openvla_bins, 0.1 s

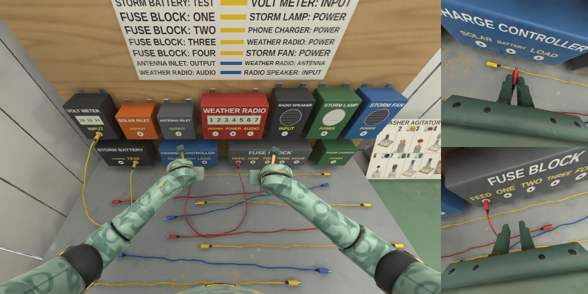R 147 108 660, 1 10 99, 100 1 -1, 19. L -115 106 708, -1 13 99, 100 0 1, 11. Base. Head 0 47. Camera 1478, 0 -68 -74

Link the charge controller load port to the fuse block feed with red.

128 128 128 128 128 128 45 133 127 130 128 128 128 0 128 128 128 128 128
